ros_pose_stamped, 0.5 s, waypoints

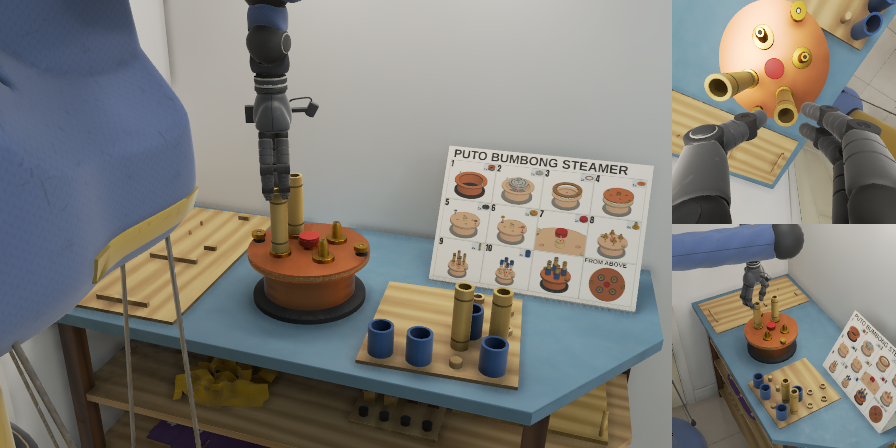R 626 -1 259, -1 -2 -100, -86 -50 2, 42, tips 0 -33 176, 15 31 178, -15 32 178. Base. Camera -397 -613 696, 83 39 -40, 43 -90 0
pose: {position: {x: 0.6264, y: -0.0012, z: 0.2593}, orientation: {x: 0.867, y: -0.498, z: 0.003, w: 0.012}}
gripper: {position: 0.0421}
thumb: {thumb_x: 0.0000, thumb_y: -0.0332, thumb_z: 0.1762}
index: {index_x: 0.0152, index_y: 0.0310, index_z: 0.1776}
middle: {middle_x: -0.0152, middle_y: 0.0317, middle_z: 0.1780}
base: {forward: 0.0000, left: 0.0000, turn_left: 0.000}

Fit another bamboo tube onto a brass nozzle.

pose: {position: {x: 0.6251, y: -0.0682, z: 0.2693}, orientation: {x: 0.825, y: -0.565, z: 0.006, w: 0.011}}
gripper: {position: 0.0420}
thumb: {thumb_x: 0.0000, thumb_y: -0.0335, thumb_z: 0.1761}
index: {index_x: 0.0152, index_y: 0.0320, index_z: 0.1775}
middle: {middle_x: -0.0152, middle_y: 0.0318, middle_z: 0.1780}
base: {forward: -0.0001, left: -0.0001, turn_left: -0.001}
